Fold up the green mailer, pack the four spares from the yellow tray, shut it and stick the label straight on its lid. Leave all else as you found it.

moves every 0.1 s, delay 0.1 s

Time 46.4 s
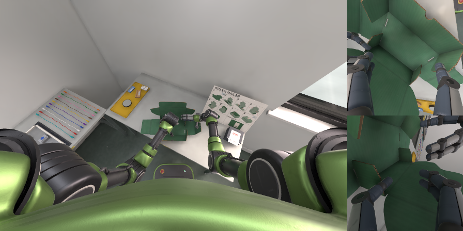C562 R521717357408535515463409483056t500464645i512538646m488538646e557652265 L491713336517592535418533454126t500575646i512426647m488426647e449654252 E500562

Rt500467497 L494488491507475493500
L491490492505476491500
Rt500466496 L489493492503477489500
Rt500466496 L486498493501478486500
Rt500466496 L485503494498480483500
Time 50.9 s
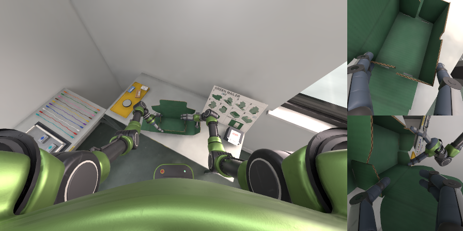C562 R521715357408535515463409483065t500455646i512538646m488538646e557652265 L472728351561579507516497401126t500575645i512426647m488425646e441643290 E500562

R545463490492501496500t500481496 Lm500502501
R559471488490502494500t500495498
R565480486488502493500t500520503 Li500497498m500509504
R566489485488502492500t500527503 Li500496498m500511504
R565497485488501491500t500524502 Lt500496502m500512505
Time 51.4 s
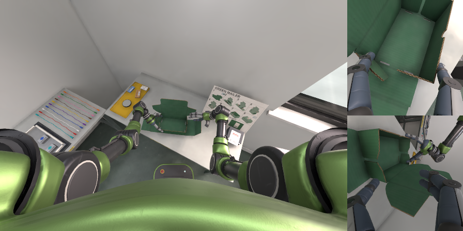C562 R539704352410542513457410494079t500441644i512538646m488538646e559653260 L472729350560580506517495402126t500576645i512429648m488419644e441643289 E500562

R561510482490501491500t500514501 Li500494497m500513505
R556523478492501491500 Lm500514506
R547540475495501491500 Li500493497m500516506
R537553475497500492500 Li500492497m500517507
R523564480498500494500 Li500491497m500518507
